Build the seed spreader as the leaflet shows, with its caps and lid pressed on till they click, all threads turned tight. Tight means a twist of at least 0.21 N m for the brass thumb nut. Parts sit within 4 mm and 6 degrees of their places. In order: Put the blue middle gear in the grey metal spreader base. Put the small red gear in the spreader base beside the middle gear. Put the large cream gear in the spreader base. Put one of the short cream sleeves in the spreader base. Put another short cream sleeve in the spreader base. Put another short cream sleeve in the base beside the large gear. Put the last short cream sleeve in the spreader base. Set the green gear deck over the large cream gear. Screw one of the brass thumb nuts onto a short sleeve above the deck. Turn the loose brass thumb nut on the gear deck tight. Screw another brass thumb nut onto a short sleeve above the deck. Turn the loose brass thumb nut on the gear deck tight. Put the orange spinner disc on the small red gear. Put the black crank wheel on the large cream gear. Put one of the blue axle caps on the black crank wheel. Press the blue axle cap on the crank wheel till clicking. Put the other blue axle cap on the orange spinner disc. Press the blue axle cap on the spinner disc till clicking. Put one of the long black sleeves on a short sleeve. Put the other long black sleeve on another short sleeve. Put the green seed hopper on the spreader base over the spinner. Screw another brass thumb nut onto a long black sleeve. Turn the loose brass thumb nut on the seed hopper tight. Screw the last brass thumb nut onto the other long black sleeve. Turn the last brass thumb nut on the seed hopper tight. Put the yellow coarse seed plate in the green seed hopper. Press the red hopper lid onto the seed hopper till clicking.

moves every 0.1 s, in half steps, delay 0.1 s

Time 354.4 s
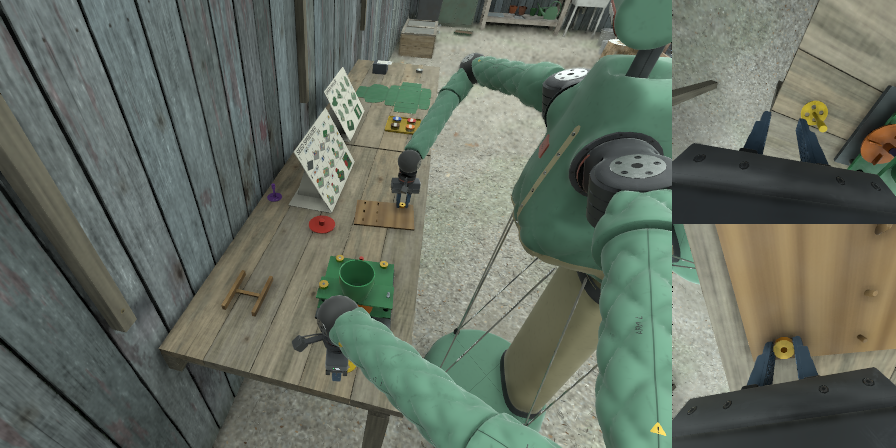C541 R577734545500600500400500502026e649619629 L507709353500600501506499600036e580609260

R495456473499484502500
R490452446500468500500
R483458421501454498500e414500481
R478468403500444500500e389504469
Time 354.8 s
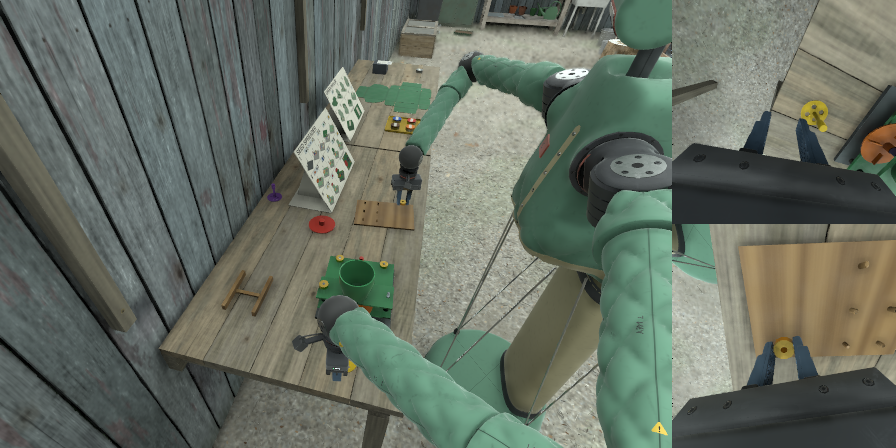C541 R575726539500600500401500490026e646618629 L507709353500600501506499600036e580609260

R475472390500438500500
R475472390500436500500
R477470391500436500500
R478472394497438501500e379498442
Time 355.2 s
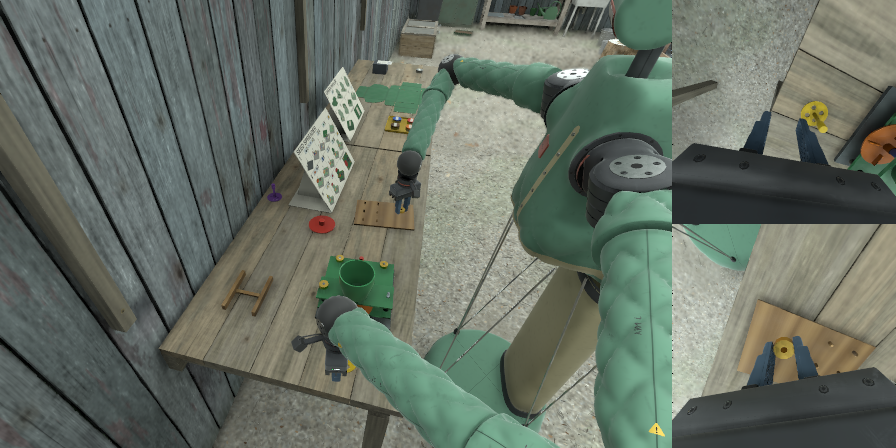C541 R570720517500600500414500449026e623619621 L507710353500600501506499600036e580609260

R478472394497440501500
R478472394500440500500
R479472397500438500500
R477472396500438500500
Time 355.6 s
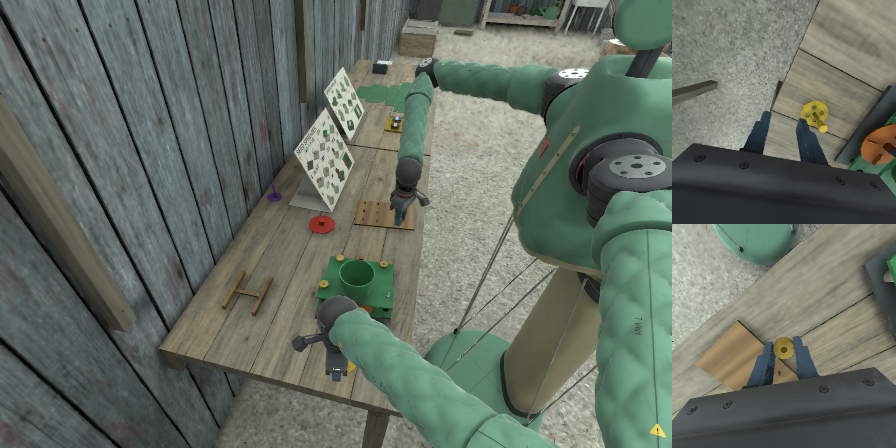C541 R564714494500600500446500416026e597618608 L507709353500600501506499600036e580609260

R476470393499438502500e390478410
R477472396497440501500
R476470393498438499500
R478472392500436500500
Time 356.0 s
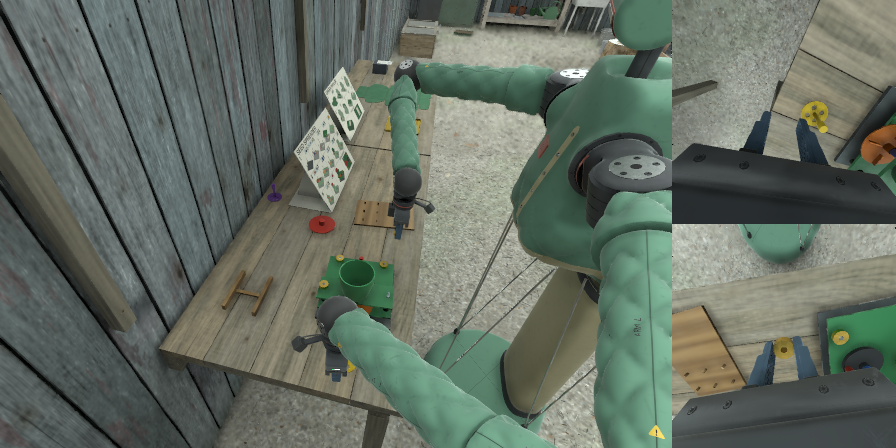C541 R559709471500600500489500401026e575614590 L507709353500600501506499600036e580609260

R478472394499436502500
R478472394500438500500
R477472396500440500500
R478470394499438502500
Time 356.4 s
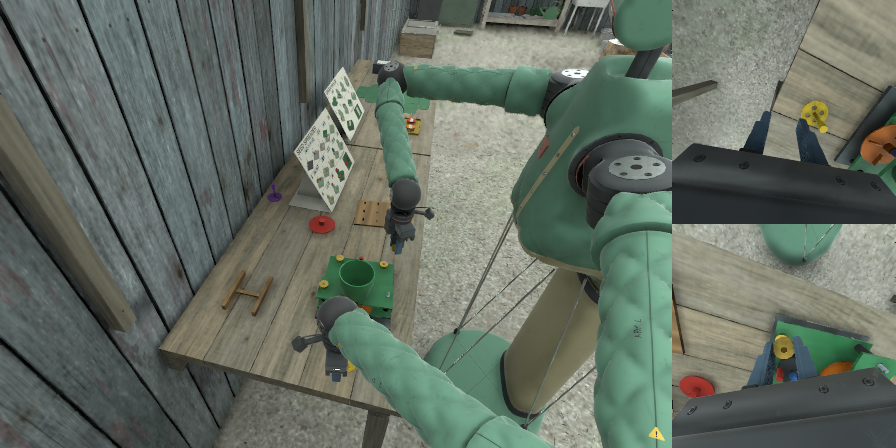C541 R553703448500600500535500406026e557610568 L507709353500600501506499600036e580609260

R478470394497438501500
R478472398498440499500
R481474406500444500500e462480400
R482476416499450502500e470484410
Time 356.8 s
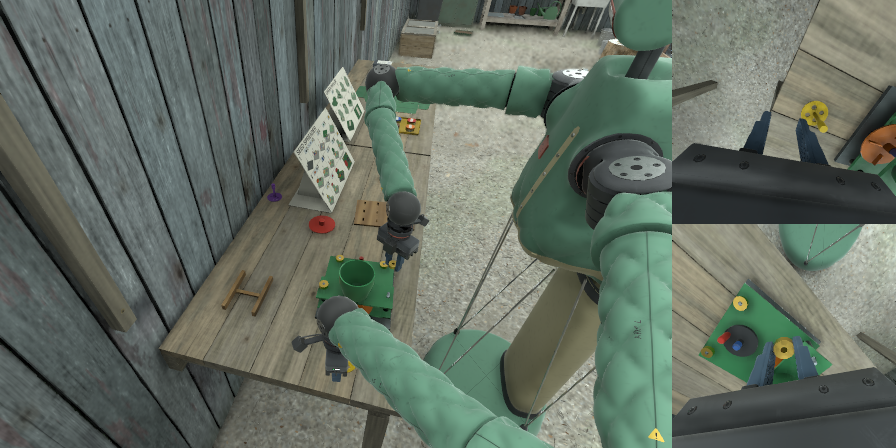C541 R548698425500600500573500432026e546605545 L507709353500600501506499600036e580609260

R487484434499460502500e479494432
R490496451498470499500e486504442
R495506473498484499500e492512465
R500510491499494502500
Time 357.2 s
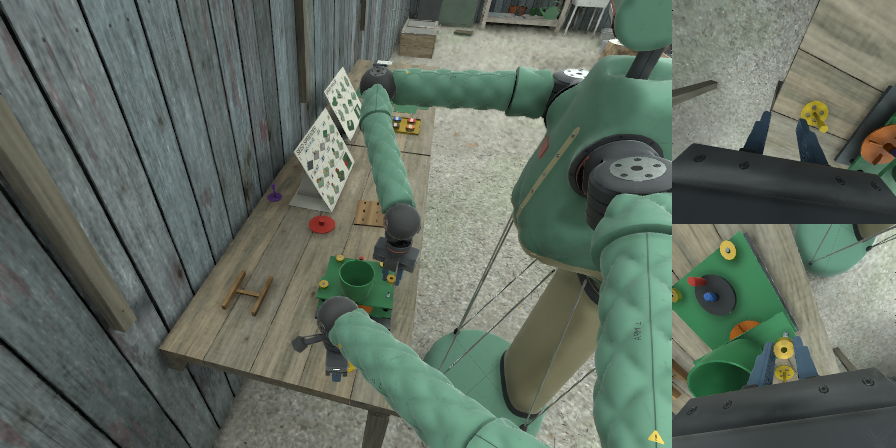C541 R544695410500600500590500457026e541602530 L507709353500600501506499600036e580609260

R502508501
R503502504500500500500
hold
hold
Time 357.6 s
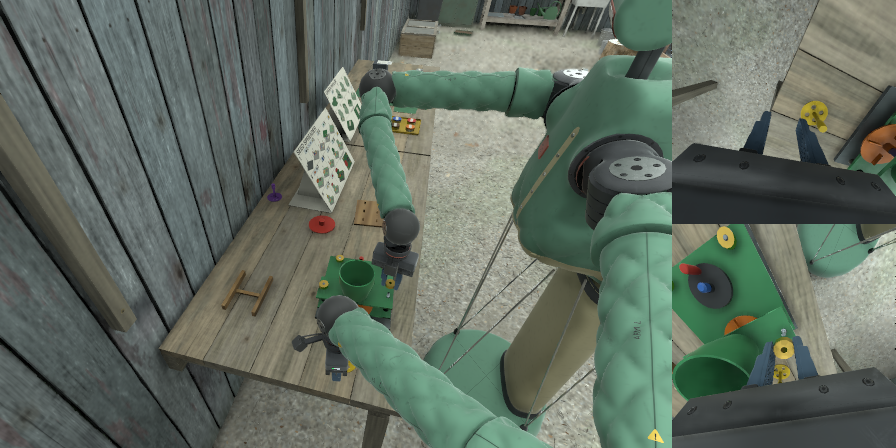C541 R544697409500600500591500460026e541603529 L507709353500600501506499600036e580609260

R502508501
R502522501
R504528502
R504524502
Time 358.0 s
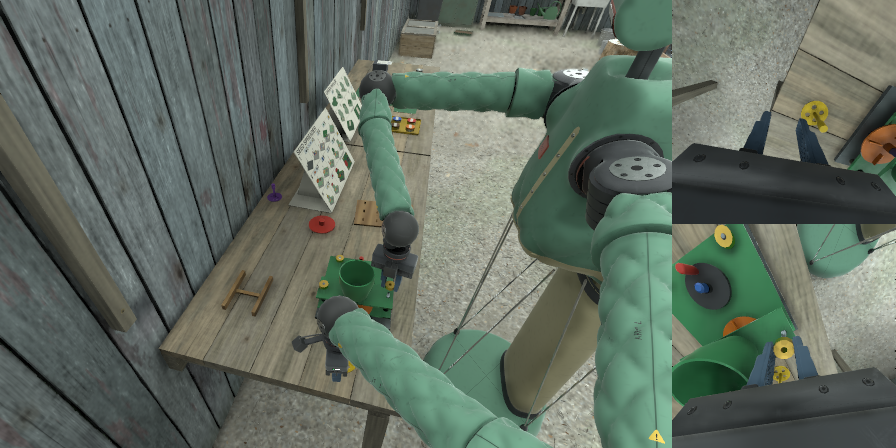C541 R544700408500600500591500459026e541605528 L507709353500600501506499600036e580609260

R504518502
R504514502
R504512502
R504510502
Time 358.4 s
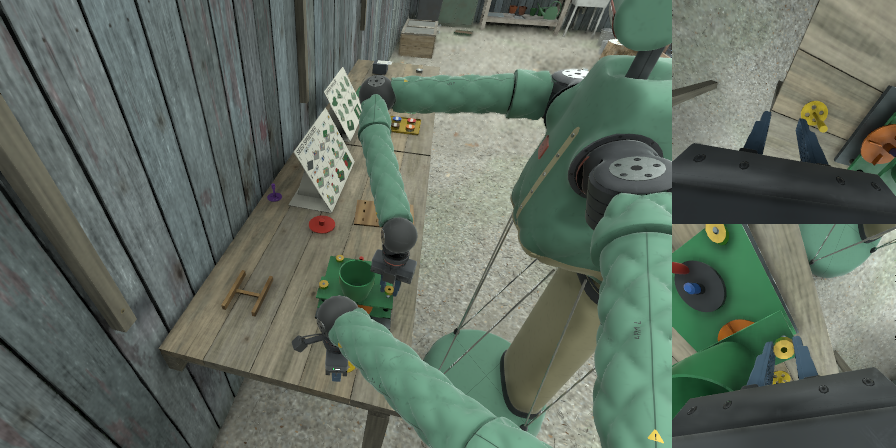C541 R544705408500600500591500459026e541608528 L507709353500600501506499600036e580609260

R502508501
R502508501
R502508501
R504508502
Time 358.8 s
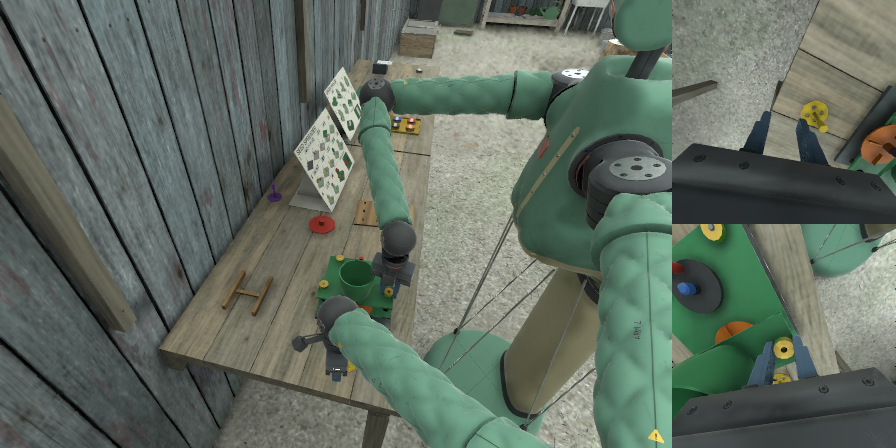C541 R544707409500600500591500459025e541610527 L507709353500600501506499600036e580609260

hold
hold
R504502502500546500500
R504502502500594500500
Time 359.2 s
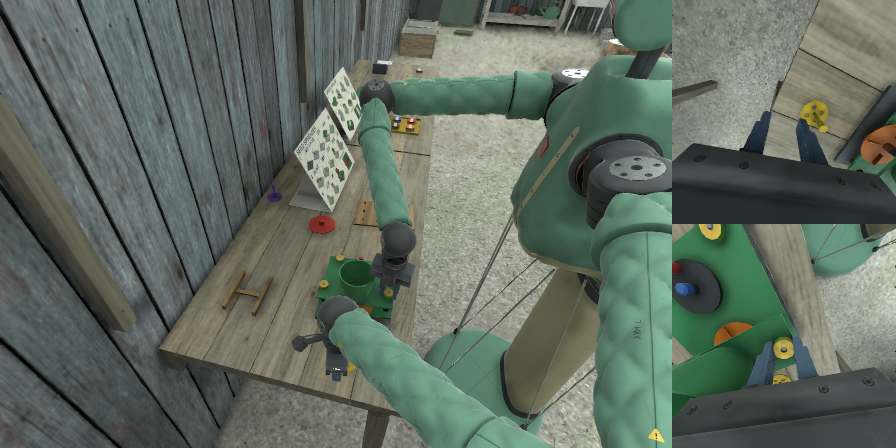C541 R544708409500600500591500459025e541610527 L507709353500600501506499600036e580609260

R504502502500614500500e507544503
R504502500500614500500
R503504499500616500500
R503504499500616500500
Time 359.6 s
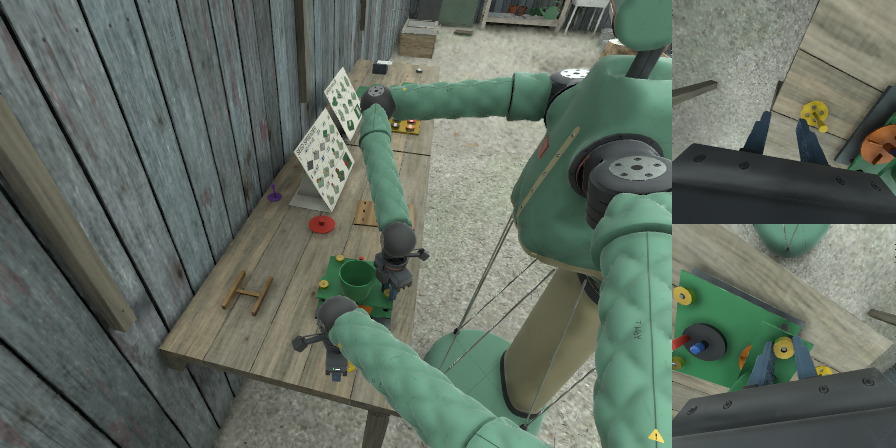C541 R544708409500600500539500408025e543617530 L507709353500600501506499600036e580608260

R503504499500618500500
R504504500500616500500e512550503
R504504500500616500500
R504504500500616500500
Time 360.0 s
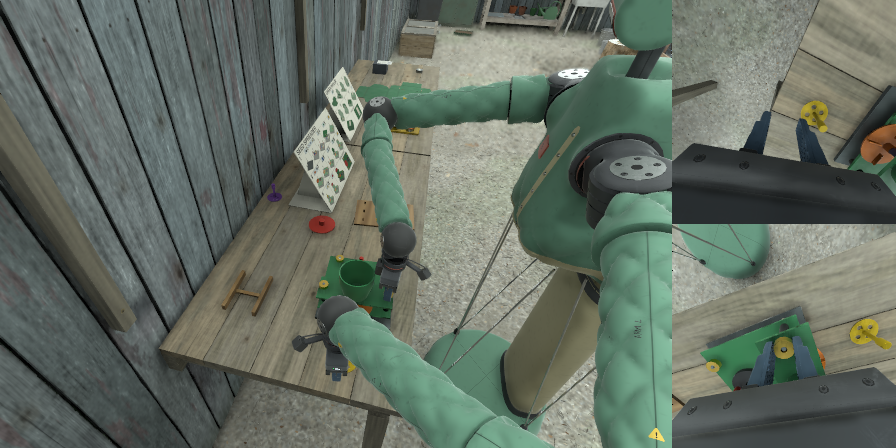C541 R544708409500600500457500410025e545627532 L507709353500600501506499600036e580609260

R504504500500618500500
R503502499500616500500
R503502499500618500500e520558501
R503502499499616502500
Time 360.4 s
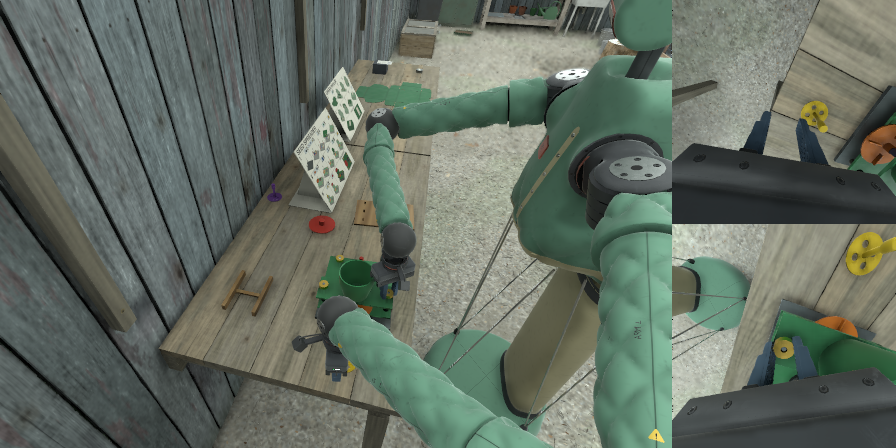C541 R544708409500600500404500472025e549638534 L507709353500600501506499600036e580609260

R503502499499616502500
R503502499500616500500e524562496
R503504499500618500500
R503504499499616502500
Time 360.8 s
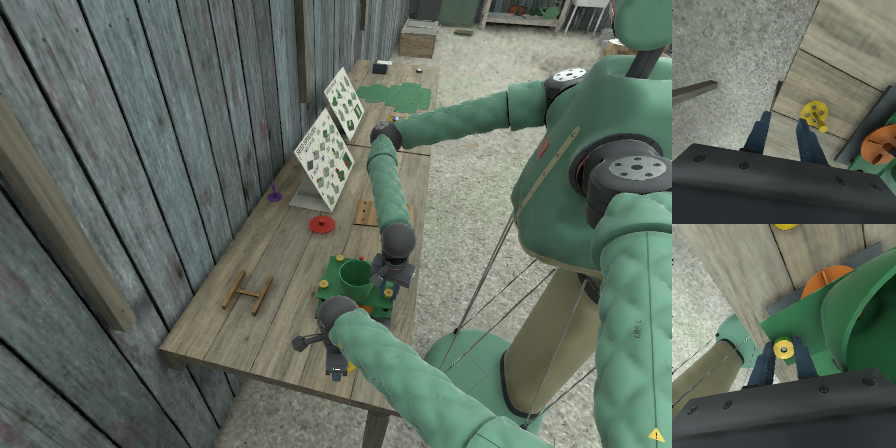C541 R544708409500600500416500554025e553650534 L507709353500600501506499600036e580609260

R503504499499618502500
R503504499499614502500e534566490
R503504499497614501500
R503504499498616499500
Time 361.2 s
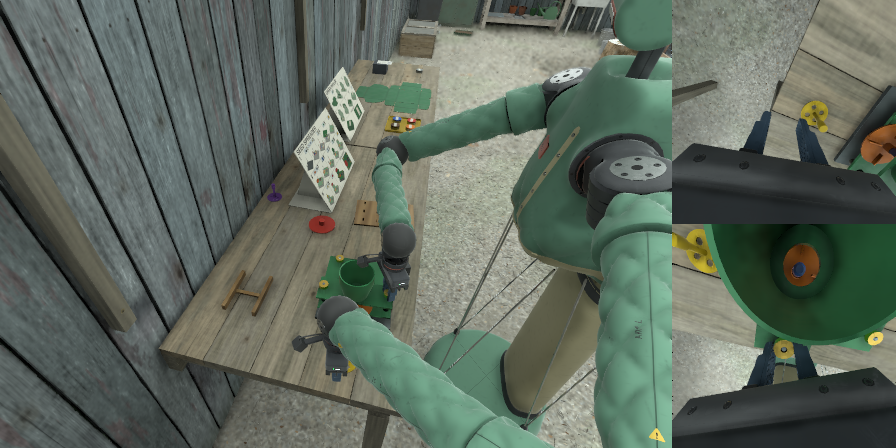C541 R544708409500600500484500599025e560663533 L507709353500600501506499600036e580609260

R503502499500618500500e542572478
R503502499499618502500
R503502499499618502500e547572471
R504502500497610501500
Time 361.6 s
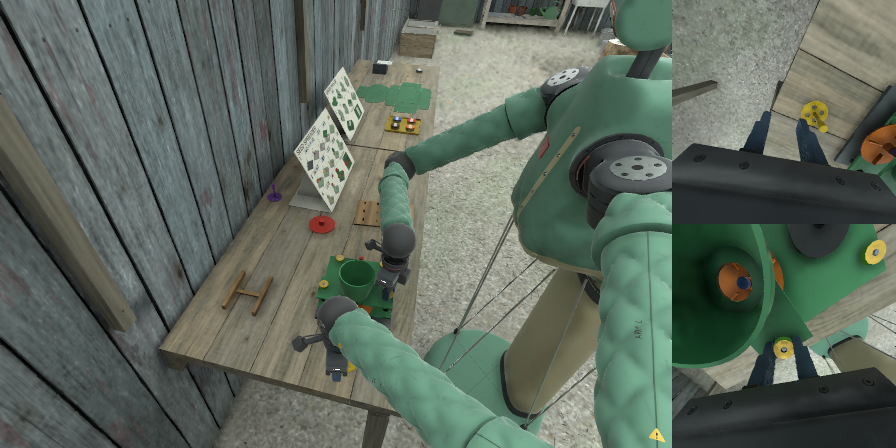C541 R544708409500600501563500578025e569677530 L507709353500600501506499600036e580609260

R504502500497572501500
hold
hold
hold
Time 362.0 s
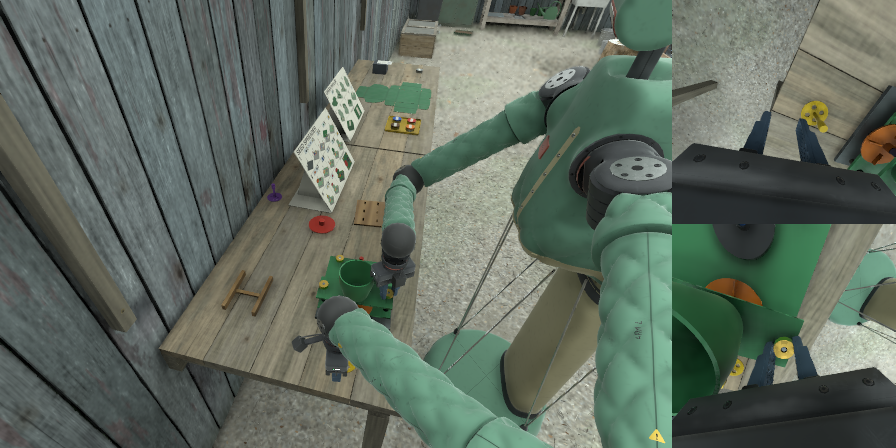C541 R544708409500600500594500535025e576687526 L507709353500600501506499600036e580609260

R502504501500500500513
hold
hold
R504500500
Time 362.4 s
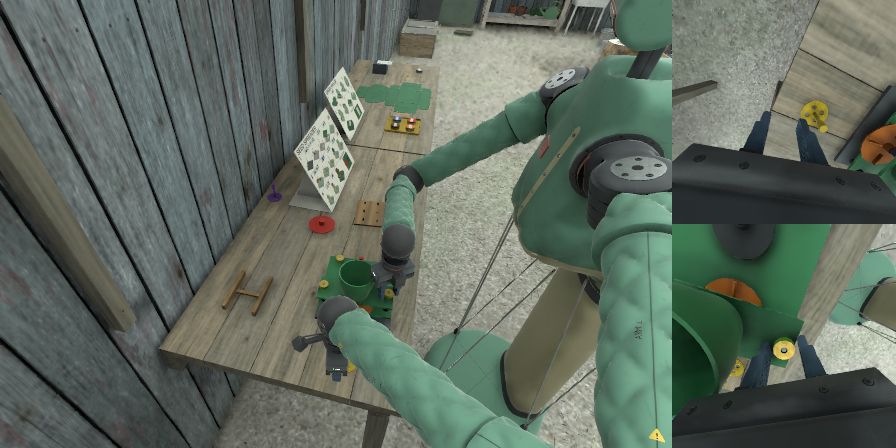C541 R544709409500600501594500535038e576687526 L507709353500600501506499600036e580609260

R504496500499494502500
R504494502500454500500e471464510
R502492501500410500500
R499492502500390500500
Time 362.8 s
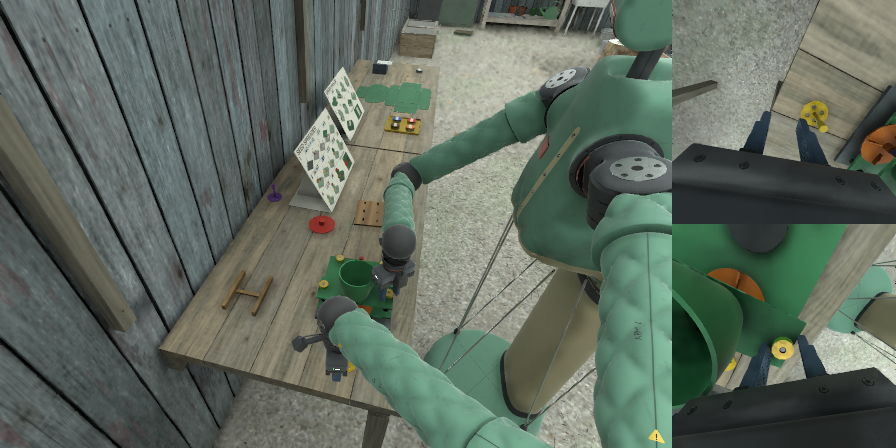C541 R544709408500600501584500555038e574685527 L507709353500600501506499600036e580609260

R501496503498384499500e451426519
R503496504498386499500
R504496502500386500500
R504496500500386500500
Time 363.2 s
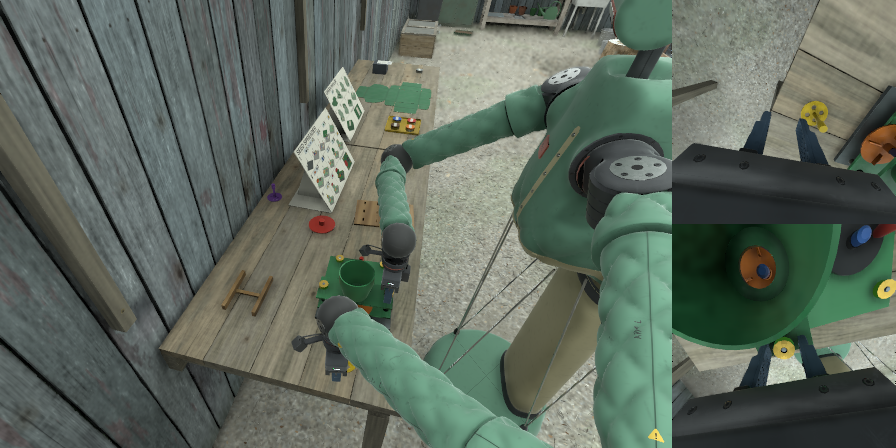C541 R544709409500600500514500599038e564670532 L507709353500600501506499600036e580608260

R502496501500386500500e461432503
R502496501500384500500
R502496501500384500500
R502496501501382498500
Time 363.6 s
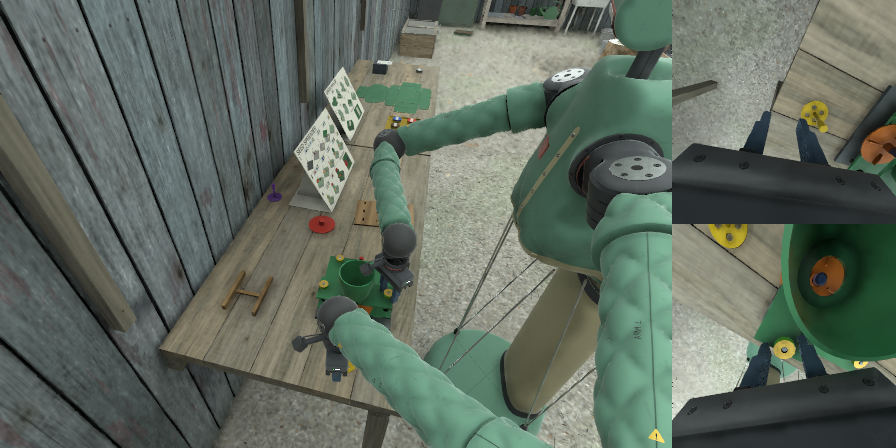C541 R544709408499600500436500577038e556656534 L507709353500600501506499600036e580609260

R502498501500384500500
R504498502500384500500e473440492
R504496502500386500500
R501494503500386500500
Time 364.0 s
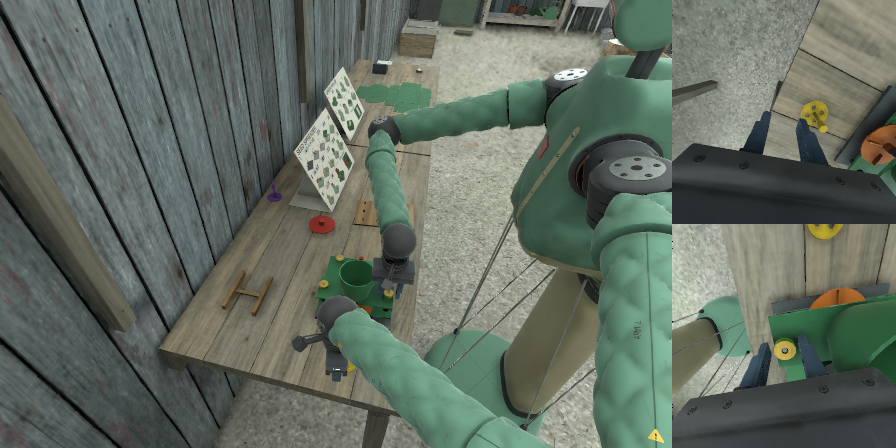C541 R544709409500600500400500502038e551643534 L507709353500600501506499600036e580609260

R501496503500384500500
R502498501500384500500
R504498500500386500500e483452485
R504496502500386500500
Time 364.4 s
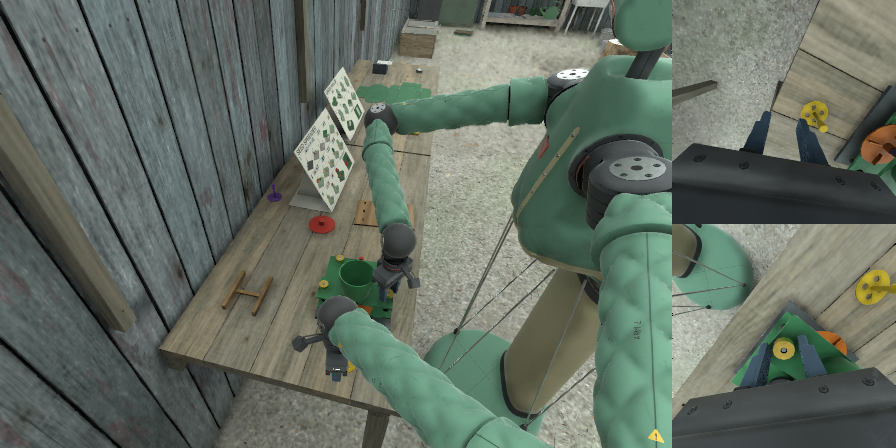C541 R544709409500600500432500426038e547632533 L507709353500600501506499600036e580609260

R502496501500386500500
R502498501500382500500
R501496503500386500500
R503496504500386500500e488458483
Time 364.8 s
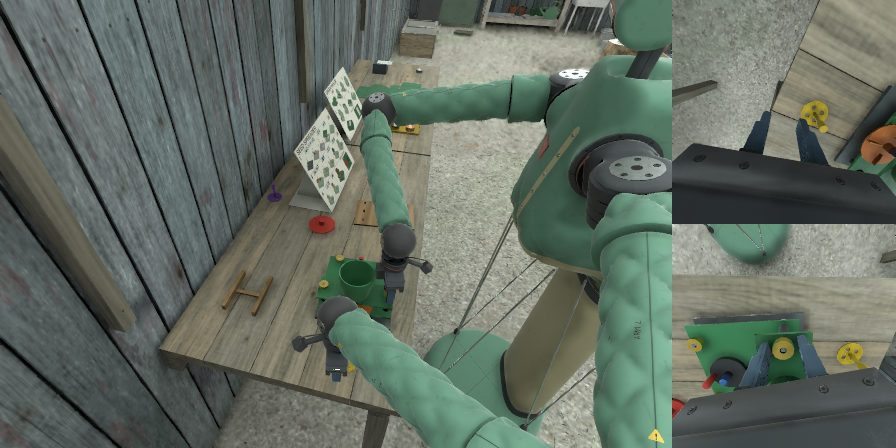C541 R544709408500600500510500400038e544622531 L507709353500600501506499600036e580609260

R504496502500384500500
R503496499500386500500
R502498501500392500462
R501498503500434500500
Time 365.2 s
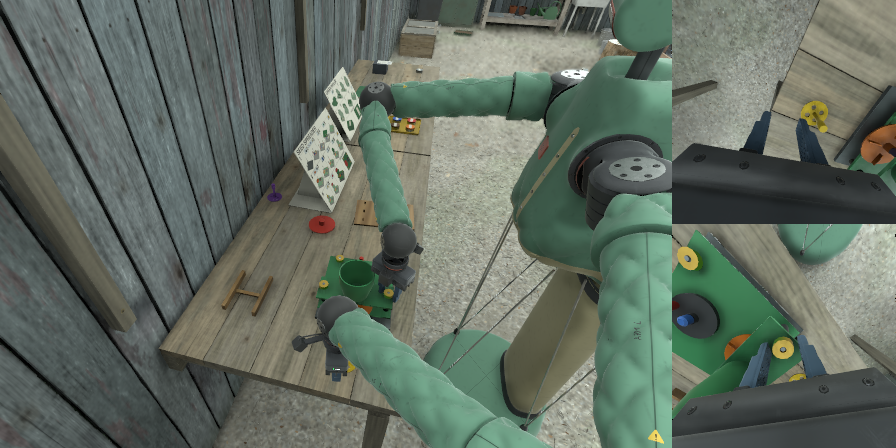C541 R544708408500600500581500441038e541613528 L507709353500600501506499600036e580609260

R504496502500476500500
R504496502500496500500
hold
hold
hold
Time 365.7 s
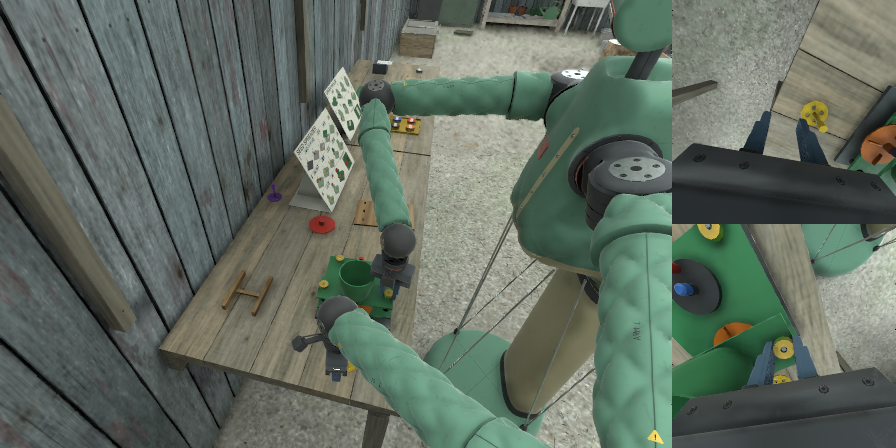C541 R544709408500600500591500459025e541610527 L507709353500600501506499600036e580609260

R504496502500548500500
R504496502500594500500e505530504
R504496502500614500500
R504496502500616500500
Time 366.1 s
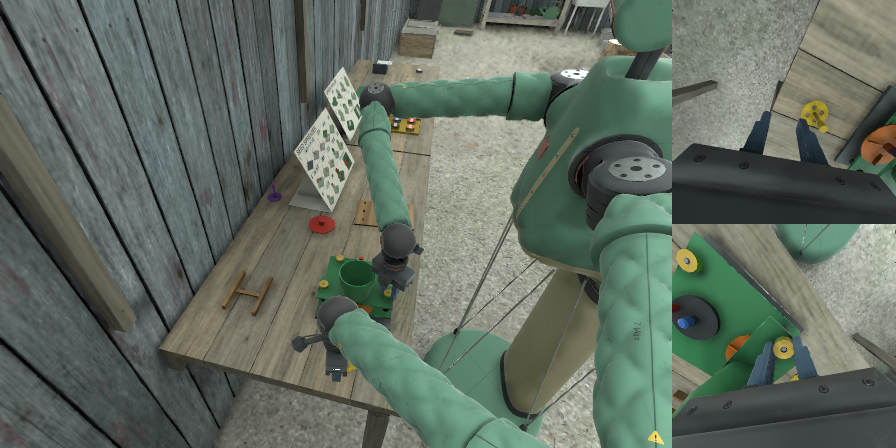C541 R544709409500600500565500424025e541613528 L507709353500600501506499600036e580609260

R504496502499616502500
R504498500500618500500
R504496500500618500500
R504496500500616500500e512548503
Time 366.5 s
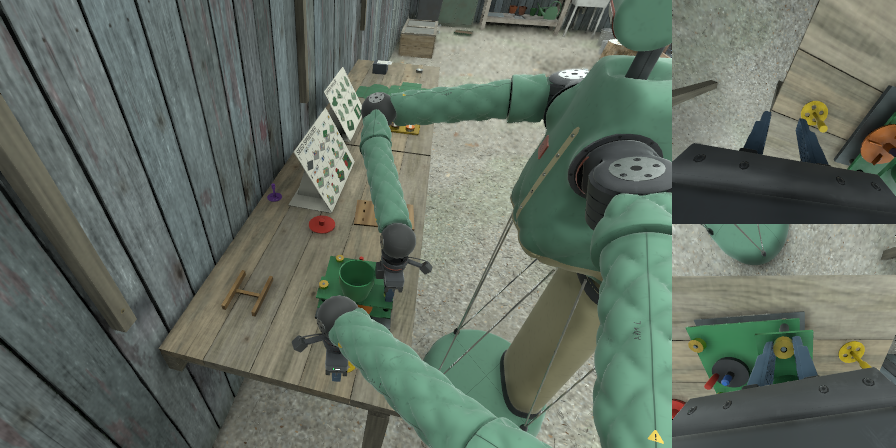C541 R544709409500600500487500401025e544622531 L507709353500600501506499600036e580609260

R504496500500616500500
R504496500499618502500
R504496500499616502500e516554503
R504496500500618500500
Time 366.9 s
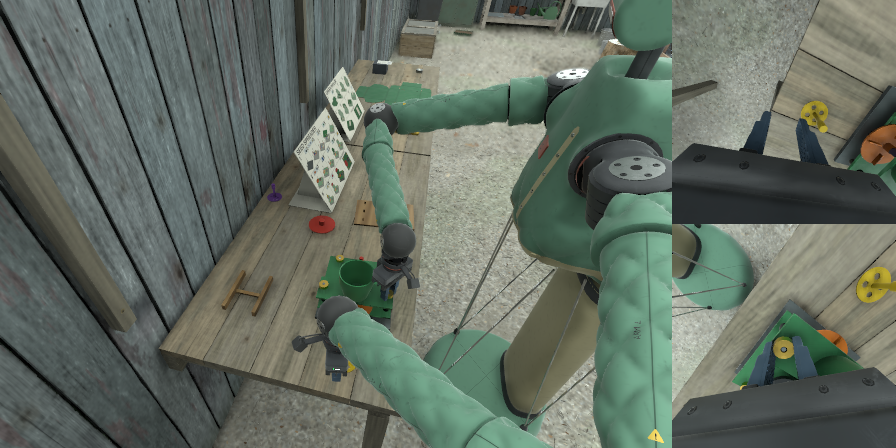C541 R544709409500600501417500444025e547632533 L507709353500600501506499600036e580608260

R504498500498618499500
R503498499497618501500e521558499
R503498499499618502500
R503498499499616502500
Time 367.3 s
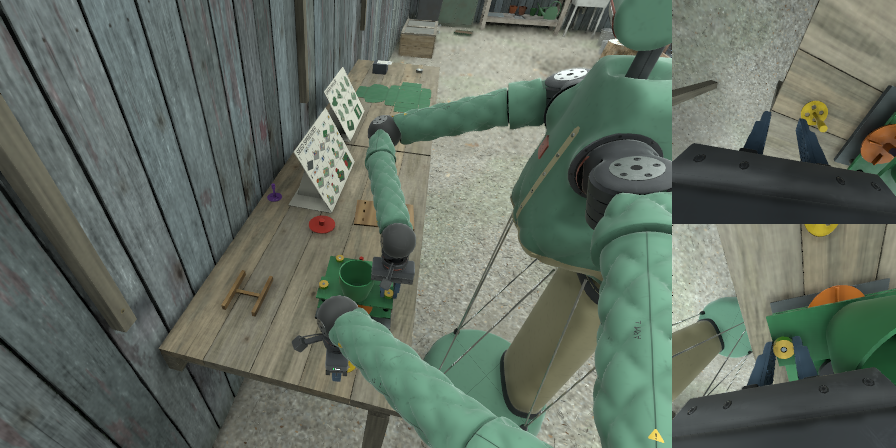C541 R544709409500600500403500525025e551643534 L507709353500600501506499600036e580609260

R503498499499616502500
R503498499499616502500e528562493
R503498499497616501500
R503498499499616502500
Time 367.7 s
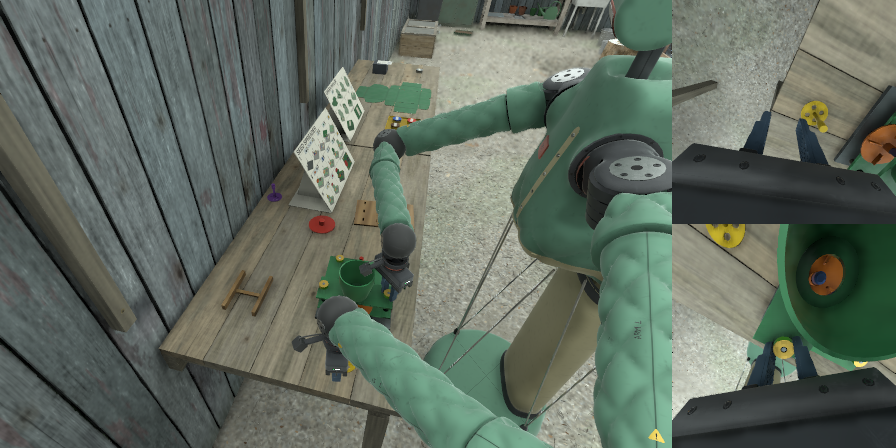C541 R544709409500600500454500589025e556656534 L507709353500600501506499600036e580609260

R503498499499618502500e534566485
R503498499497616501500
R502498501500618500500
R502498501499618502500e543570476
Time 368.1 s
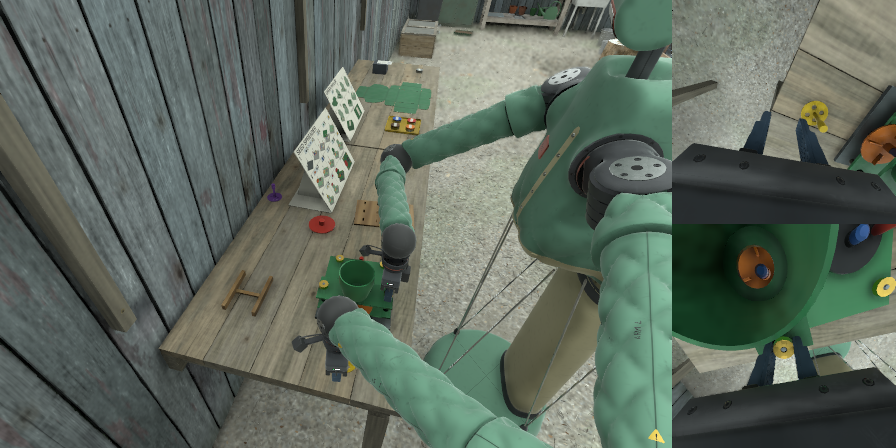C541 R544709409500600501537499593025e564669532 L507709353500600501506499600036e580609260

R502498501499616502500
R502498501497608501500
R502498501497568501500
R504498502500528500500
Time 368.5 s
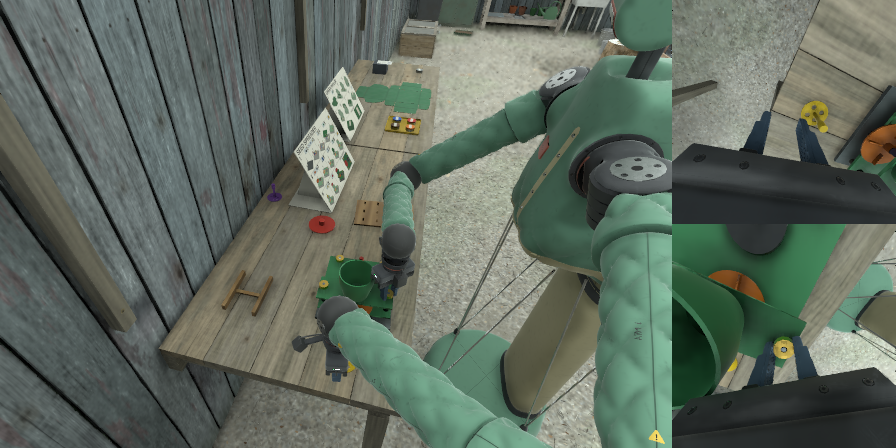C541 R544709409500600500592500540025e573684527 L507709353500600501506499600036e580609260

Re495496496
hold
hold
R504498502500498500513
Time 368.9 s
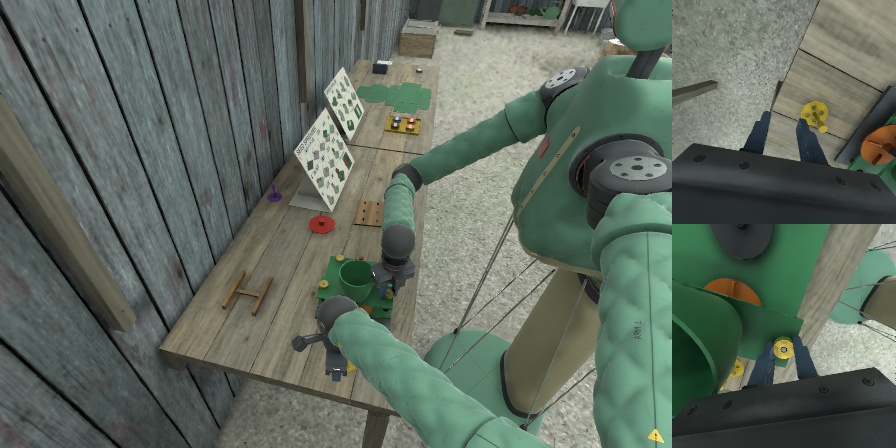C541 R544709409500600500594500534025e575686527 L507709353500600501506499600036e580609260

hold
hold
hold
R502496501500492500500
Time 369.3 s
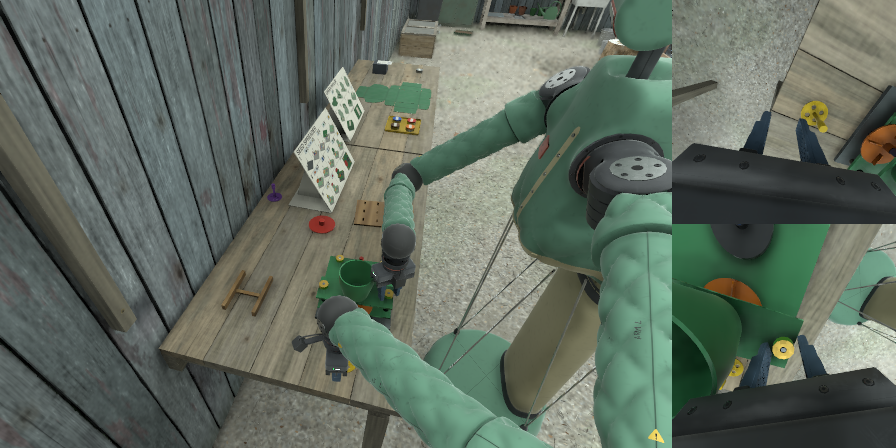C541 R544709409500600500594500535038e575686527 L507709353500600501506499600036e580609260

R502496501500454500500
R502496501499412502500
R501498503500388500500e449428522
R501498503500384500500
